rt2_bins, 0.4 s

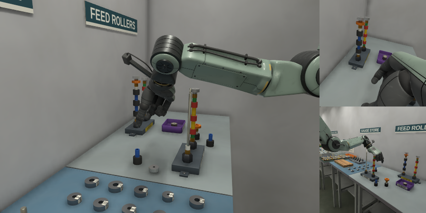R 706 -240 131, 38 -19 -91, -44 -90 0, 32, tips 19 21 149, 20 92 150, 8 52 89, -13 48 80. Base. Camera 724 454 338, -9 -97 -23, -100 9 2

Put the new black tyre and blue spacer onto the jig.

0 120 165 75 127 128 129 183 128 128 128 128 128 128 128 128 128 128 128 128 128 128 128
